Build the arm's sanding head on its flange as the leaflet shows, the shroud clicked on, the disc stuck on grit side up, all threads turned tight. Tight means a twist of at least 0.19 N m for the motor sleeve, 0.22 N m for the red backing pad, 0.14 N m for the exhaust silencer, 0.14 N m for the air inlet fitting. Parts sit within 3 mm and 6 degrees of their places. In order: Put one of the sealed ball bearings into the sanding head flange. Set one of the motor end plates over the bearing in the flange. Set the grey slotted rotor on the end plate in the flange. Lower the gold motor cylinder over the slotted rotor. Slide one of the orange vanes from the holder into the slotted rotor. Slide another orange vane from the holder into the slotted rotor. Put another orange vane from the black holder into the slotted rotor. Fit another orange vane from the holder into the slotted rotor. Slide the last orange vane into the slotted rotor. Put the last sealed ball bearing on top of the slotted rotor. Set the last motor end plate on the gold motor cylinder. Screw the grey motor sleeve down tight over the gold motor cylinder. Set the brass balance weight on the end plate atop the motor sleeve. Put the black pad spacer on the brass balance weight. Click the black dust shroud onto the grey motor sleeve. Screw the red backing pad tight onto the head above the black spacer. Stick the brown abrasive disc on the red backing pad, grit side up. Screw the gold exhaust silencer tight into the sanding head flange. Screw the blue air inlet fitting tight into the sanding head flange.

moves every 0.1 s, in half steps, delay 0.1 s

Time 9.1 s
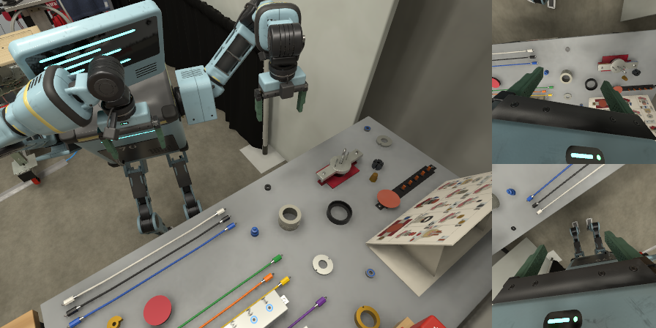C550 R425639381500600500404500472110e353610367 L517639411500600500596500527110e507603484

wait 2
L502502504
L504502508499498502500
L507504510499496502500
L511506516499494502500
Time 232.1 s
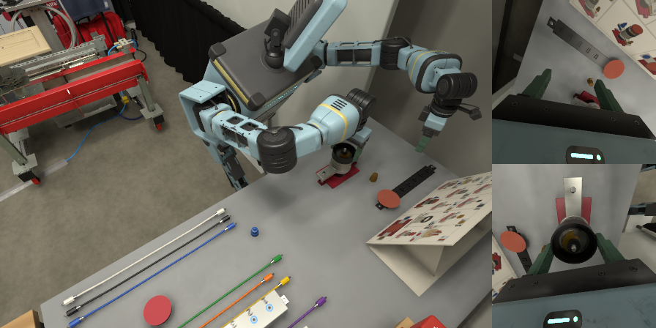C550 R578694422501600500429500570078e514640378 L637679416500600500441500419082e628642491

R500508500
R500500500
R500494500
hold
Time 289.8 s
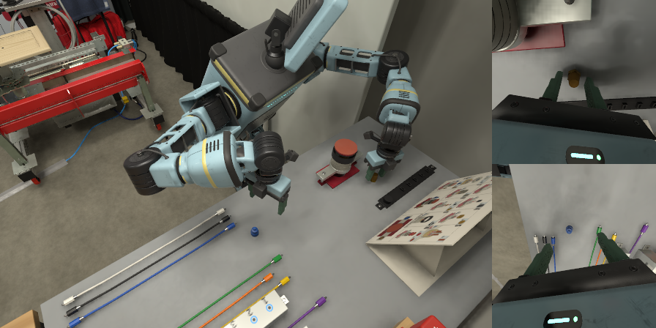C550 R507679363500600500579500438086e432642366 L607717411500600500596500528042e627652485

hold
L500500500500500500460
L500500500500500500460
L500500500500500500463
hold
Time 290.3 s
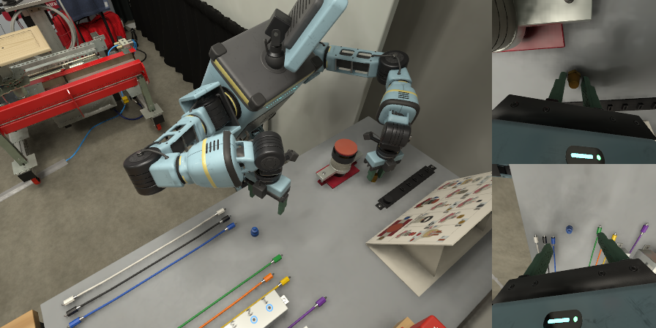C550 R507679363500600500579500438086e432642366 L607718411500600500596500528022e627653485

hold
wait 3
L500466500
Re498500500 L498432500e497462505
L488408498500496500500e490446502
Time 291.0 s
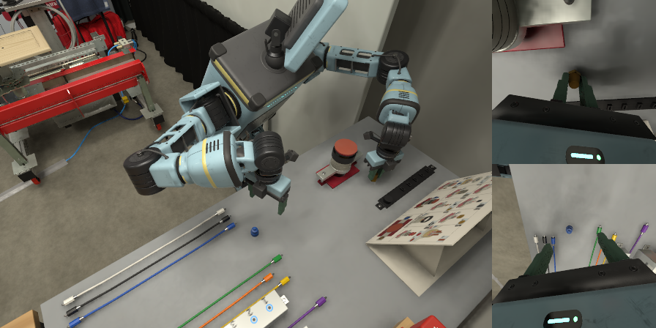C550 R507679363500600500579500438086e432643366 L607715411500600500596500528020e627652485

L473402498500488500500e485446494
L459402498500462500500e481446493
L447408498500436502500e476446490
L433414496500422502500e469446484
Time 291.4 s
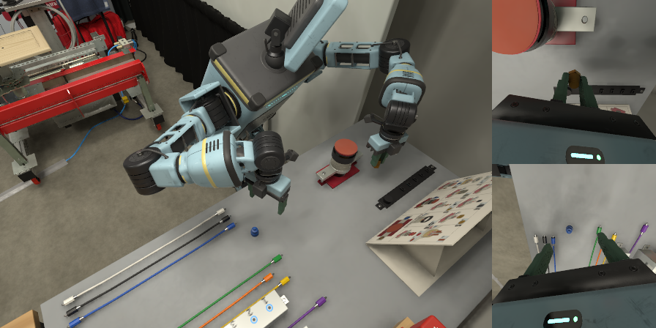C550 R507679363500600500579500438086e432642366 L602694411500600500591500541020e624640485

L426424495500420500500e463442481
L412452495500422500500e458448478
L398482495500420500500
L398510497500420500500
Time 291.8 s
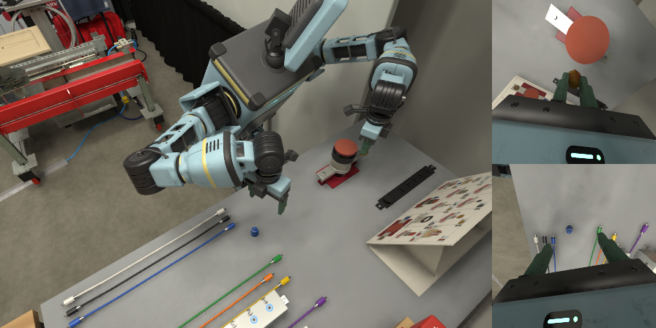C550 R507679363500600500579500438086e432642366 L585678410500600500552500586020e616627481

L402528497500420502500
L423558498500422502500e465494467
L445580498498426500500e474502474
L467574499498438500500e485508480
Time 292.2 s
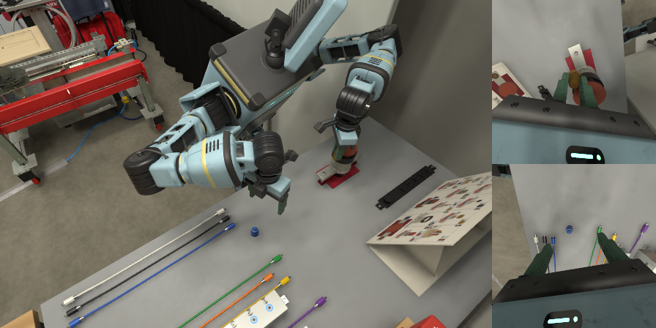C550 R507679363500600500579500438086e432642366 L564685410500600501494499600020e607624474

L486552498500456500500e494512487
L494528499500476502500e497506492
L498512500
hold
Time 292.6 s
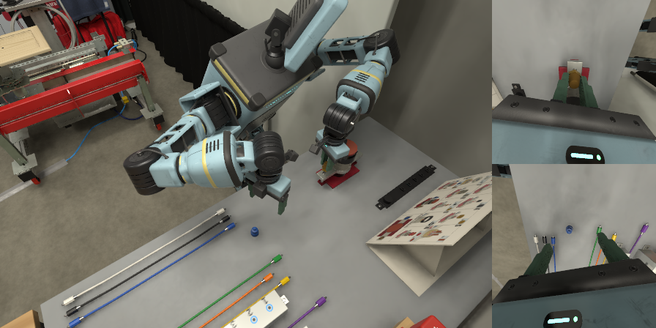C550 R507679363500600500579500438086e432642366 L559698410500600501460499592020e604626470

hold
hold
L500514500
L500528502
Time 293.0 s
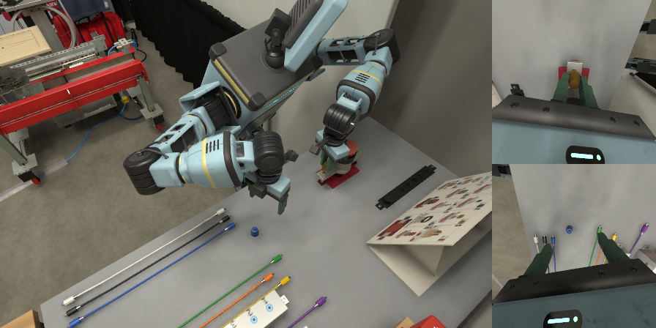C550 R507679363500600500579500438086e432642366 L559698410499600501460499592020e605626470

L500528502
L500518500
L498510500
hold
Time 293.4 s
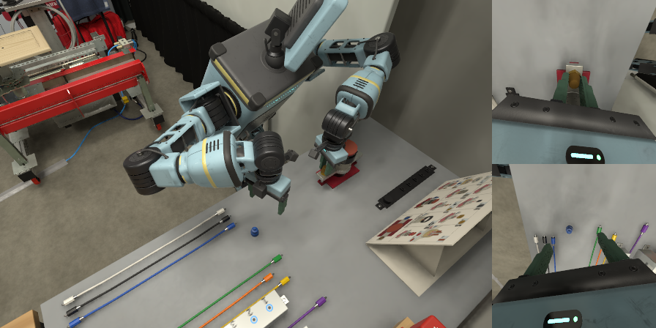C550 R507679363500600500579500438086e432642366 L559703410499600501460499592020e605628469

hold
L500504500500544500500
L500504500500590500500e510522497
L500504500500604500500
L500504500500606500500
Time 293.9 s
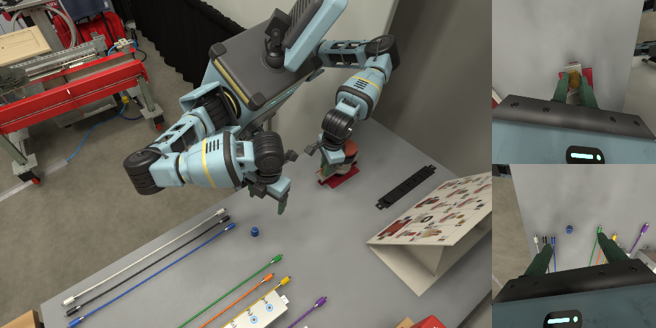C550 R507679363500600500579500438086e432642366 L559703410500600501482499598020e606630469

L500504500500608500500e510524497
L500504500500608500500
L500504500500608500500
L500502500500606500500e506520497
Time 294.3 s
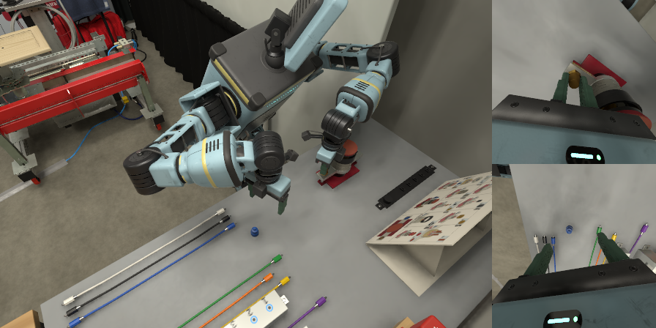C550 R507679363500600500579500438086e432642366 L559703410500600501558500581020e608636468

L500502500500606500500
L500502500502608500500e506518499
L500502500502606500500
L500502500500606500500
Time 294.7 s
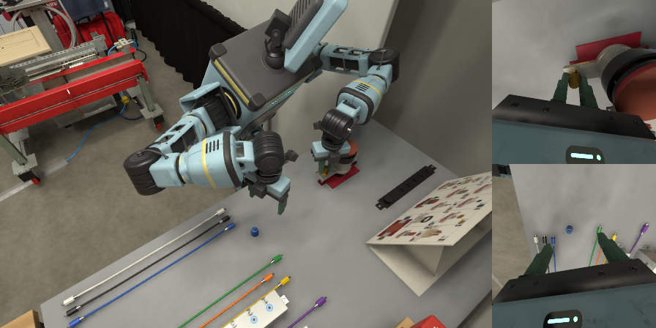C550 R507679363500600500579500438086e432643366 L559703410500600500599500514020e610640468

L500502500500606502500e504516497
L500502500502606500500
L500500500500606500500
L500500500500606502500e504516499
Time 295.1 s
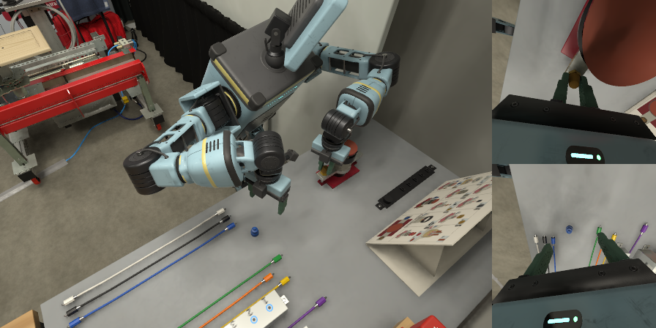C550 R507679363500600500579500438086e432642366 L560703410500600501572500431020e611644467

L500500500500604500500
L500500500500604500500
L500500500500604500500e502510500
L498500500500606500500
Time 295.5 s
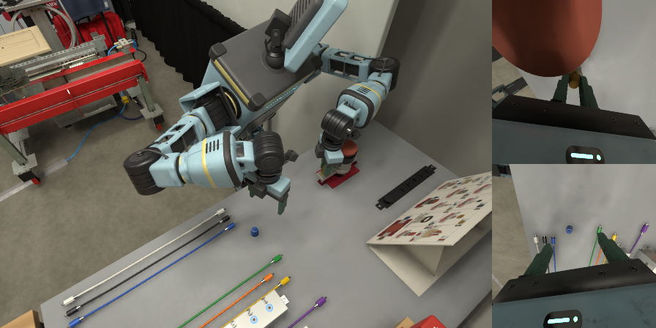C550 R507679363500600500579500438086e432642366 L560703410500600500509500400020e611648467

L498500500500606500500
L498498500500606502500e500506498
L498498500502606502500
L498498500500606500500
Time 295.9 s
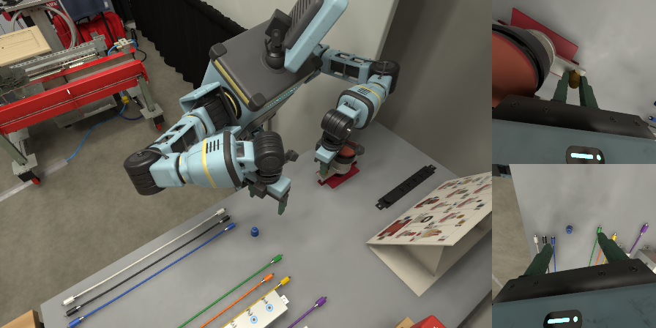C550 R507679363500600500579500438086e432642366 L560703410500600500427500431020e612650467

L498498500500604500500
L498498500500606502500e500508498
L498498500500606502500
L498496500500598500500
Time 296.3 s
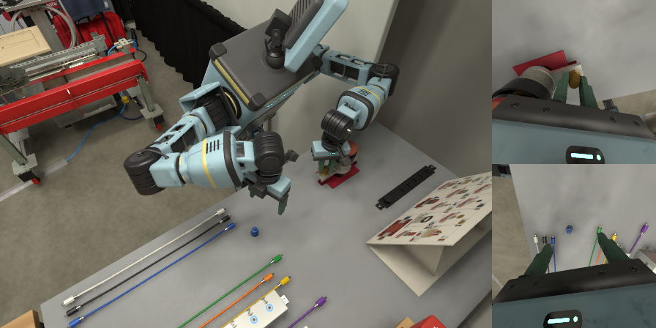C550 R507679363500600500579500438086e432643366 L560703410500600501400500505020e612652467

L498496500500562500500
hold
hold
hold
